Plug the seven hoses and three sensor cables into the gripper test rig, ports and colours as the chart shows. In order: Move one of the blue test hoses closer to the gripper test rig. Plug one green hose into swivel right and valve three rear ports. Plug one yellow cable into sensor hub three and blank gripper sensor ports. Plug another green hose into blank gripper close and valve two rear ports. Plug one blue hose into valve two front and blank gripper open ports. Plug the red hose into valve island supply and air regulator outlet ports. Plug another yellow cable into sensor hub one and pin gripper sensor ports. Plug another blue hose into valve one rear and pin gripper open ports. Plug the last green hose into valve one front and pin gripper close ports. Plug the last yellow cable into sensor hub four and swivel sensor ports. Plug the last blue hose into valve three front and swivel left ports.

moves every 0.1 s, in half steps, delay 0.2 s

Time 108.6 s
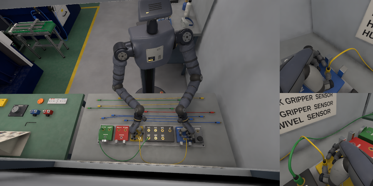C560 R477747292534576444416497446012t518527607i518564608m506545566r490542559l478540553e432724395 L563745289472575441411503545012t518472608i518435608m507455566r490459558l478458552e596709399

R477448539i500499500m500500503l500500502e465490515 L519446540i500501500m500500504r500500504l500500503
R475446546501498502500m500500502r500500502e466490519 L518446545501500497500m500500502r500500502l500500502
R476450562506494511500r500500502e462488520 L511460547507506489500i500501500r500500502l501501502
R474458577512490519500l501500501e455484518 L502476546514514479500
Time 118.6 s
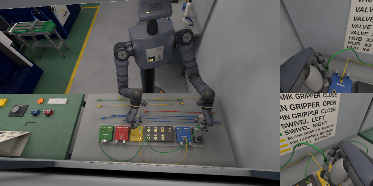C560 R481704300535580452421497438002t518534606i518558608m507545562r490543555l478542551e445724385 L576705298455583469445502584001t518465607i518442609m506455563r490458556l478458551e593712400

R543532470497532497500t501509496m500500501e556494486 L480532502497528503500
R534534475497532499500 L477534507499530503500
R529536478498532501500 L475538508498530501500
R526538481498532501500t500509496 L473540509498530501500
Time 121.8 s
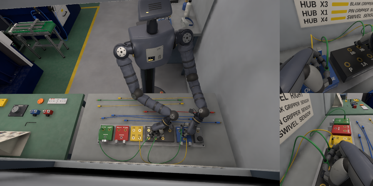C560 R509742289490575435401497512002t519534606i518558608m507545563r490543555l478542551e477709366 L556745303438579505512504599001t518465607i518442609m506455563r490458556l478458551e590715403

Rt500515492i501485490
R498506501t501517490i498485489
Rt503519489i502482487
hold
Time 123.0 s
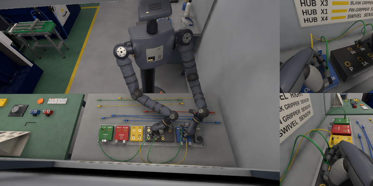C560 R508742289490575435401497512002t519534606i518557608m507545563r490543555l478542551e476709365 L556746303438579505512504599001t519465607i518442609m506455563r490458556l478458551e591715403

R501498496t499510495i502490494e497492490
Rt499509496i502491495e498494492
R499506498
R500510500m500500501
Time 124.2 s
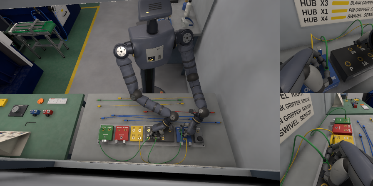C560 R509743288490575435401497512002t518534606i523556608m507545563r490543555l478542551e475707362 L556746303438579505512504599001t519465607i518442609m506455563r490457556l478458551e591715403

Rt503519488i503482487
hold
hold
R503498501
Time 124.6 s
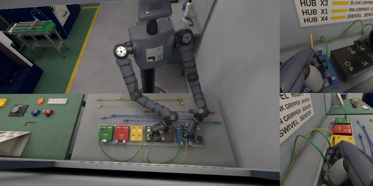C560 R508743288490575435401497512002t518534606i519557608m507545563r490543555l478542551e475707362 L556746303438579505512504599001t519465607i518442609m506455563r490457556l478458551e591715403

R503494501
R504490501
R504490501t502519489i504483488
R504494501t501515492i503487491m500500499
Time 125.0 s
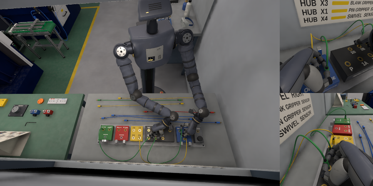C560 R508742288490575435401497512002t518534607i518557608m507545563r490543555l478542551e475707362 L556746303438579505512504599001t519465607i518442609m506455563r490457556l478458551e591715403

Rt500510495i502491494
R503504501t500509495i502492495
R503508501e498496494
R500510500e498496492
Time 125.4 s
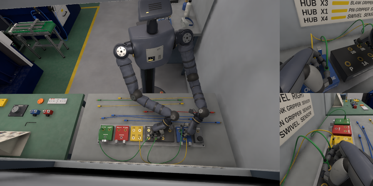C560 R509741288490575435401497512002t518534607i518557608m507545562r490543555l478542551e475706362 L556746303438579505512504599001t519465607i518442609m506455563r490457556l478458551e591715403

R497508499
R500508500i501491494m500500501
Rt501512494i502489493
Rt501514493i502487492
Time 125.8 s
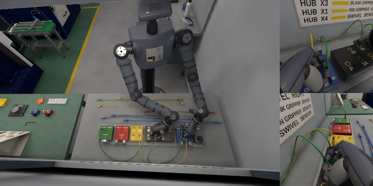C560 R510742288490575435401497512002t518534606i519557608m507545562r490543555l478542551e475706361 L556746303438579505512504599001t518465607i518442609m506455563r490457556l478458551e591715403

R498506501t501515492i501485491
Rt501512494i498488493m500500499
Rt502511495
Rt503512494i501487492
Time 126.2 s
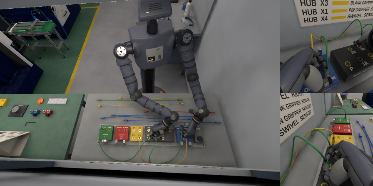C560 R509743288490575435401497512002t517535606i520558608m507545563r490543555l478542551e475706361 L556746303438579505512504599001t518465607i518442609m506455563r490457556l478458551e591715403

Rt503514492i502486490
Rt503517490i502483488m500500501
R504498501t503519489i504482487
R504492501
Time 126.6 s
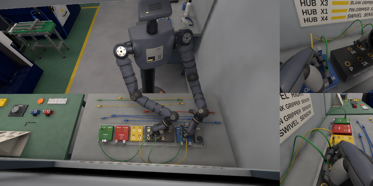C560 R509743288489575435401497512002t517535606i518558608m507545562r490543555l478542551e475706361 L556746303438579505512504599001t518465607i518442609m506455563r490457556l478458551e591715403

R501490502
R494492502t503517490i504483489
R492496501t502513493i503487492m500500499
R492500501t501508496i502491495
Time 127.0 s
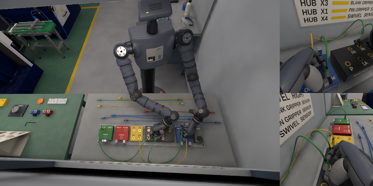C560 R509741288490575435401497512002t518535606i518558608m507545563r490543555l478542551e475706361 L556746303438579505512503599001t518465607i518442609m506455563r490457556l478458551e591715403

R494504500
R498508501
R500510500m500500501
R502508499
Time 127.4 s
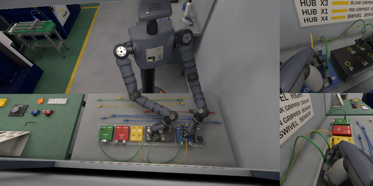C560 R508742289490575435401497512002t519534606i519558608m507545562r490543555l478542551e473706361 L556746303438579505512503599001t518465607i518442609m506455563r490457556l478458551e591715403

Rt500509495i502490494
R500506500t500511494i502488493
Rt500513493i502487492
Rt501515492i501485490
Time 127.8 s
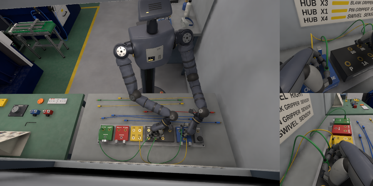C560 R508742289490575435401497512002t519534606i520557608m507545563r490543555l478542551e473707361 L556746303438579505512504599001t518465607i518442609m506455563r490457556l478458551e591715403

Rt501517491i501483489
Rt502519489i504482488
hold
hold
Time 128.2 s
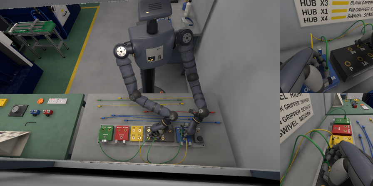C560 R508743289490575435401497512002t519534606i519557608m507545563r490543555l478542551e473707361 L556746303438579505512504599001t518465607i518442609m506455563r490457556l478458551e591715403

R500498500
R502494499
R503490495t500518490i503483489
R503490495t499513493i502487492m500500499
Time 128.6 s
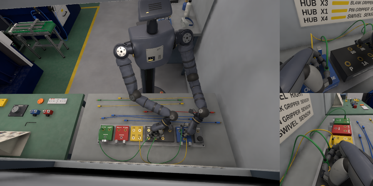C560 R508742289490575435401497512002t519534606i519557608m507545563r490543555l478542551e473707361 L556746303438579505512504599001t518465607i518442609m506455563r490457556l478458551e591715403

R503496495t499508496i502491495
R503502495
R501506496
R499508498
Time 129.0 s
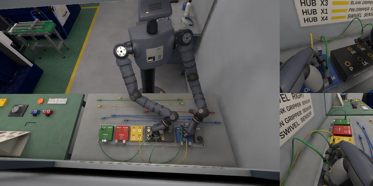C560 R508741288490575435401497512001t517535606i522557608m507545562r490543555l478542551e474706361 L556746303438579505512503599001t518465607i518442609m506455563r490457556l478458551e591715403

R500510500
R501508502
R501506502t502509496i500490494m500500501
Rt502511495i500488493
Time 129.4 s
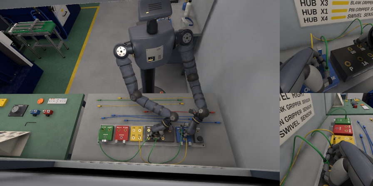C560 R508742287490575435401497512002t517534606i521557608m507545562r490543555l478542551e475706361 L556746303438579505512503599001t518465607i518442609m506455563r490457556l478458551e591715403

R500506500t502513493i501487491 Lt500480487i504521486
Rt502516492i503485490
Rt502518490i504484489
Rt502519489i504482487
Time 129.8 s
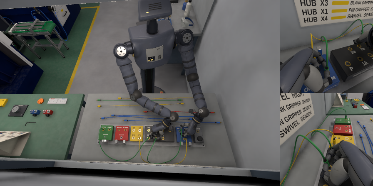C560 R508742287490575435401497512002t518534606i518557608m507545563r490543555l478542551e475706361 L556746303438579505512504599001t518465607i518442609m506455563r490457556l478458551e591715403

hold
hold
hold
R500498500
R500492500
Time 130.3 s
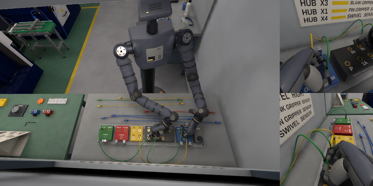C560 R508742287490575435401497512002t519534606i518557608m507545563r490543555l478542551e475706361 L556746303438579505512503599001t517465607i519442609m506455563r490457556l478458551e591715404

R500490500t501518490i504484489
R501494502t500513493i503487492m500500499
R501498502t500509496i502491495
R501502502
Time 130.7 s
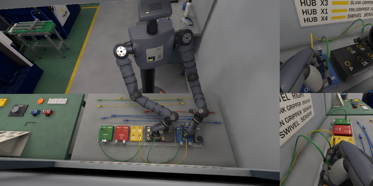C560 R508741287490575435401497512002t519534606i518557608m507545563r490543555l478542551e474706361 L556746303438579505512503599001t517465607i519442609m506455563r490457556l478458551e591715404

R501506502t500509496
R501510502
R500510500
R502508499
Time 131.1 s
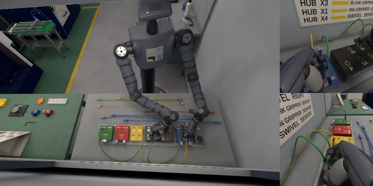C560 R508741288490575435401497512002t519534606i519557608m507545562r490543555l478542551e474706361 L556746303438579505512503599001t517465607i519442609m506455563r490457556l478458551e591715404

hold
R500502500
Rm500500501
hold
